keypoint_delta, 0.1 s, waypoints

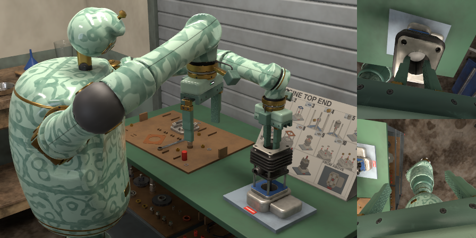R 43 417 973, 0 100 0, -54 0 -84, 110. L 266 614 1278, 1 100 0, 58 0 -82, 27. Base. Camera 833, -1 38 93, 100 3 0

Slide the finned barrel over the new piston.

R499500500 L500528500506500491493499509 B500500500
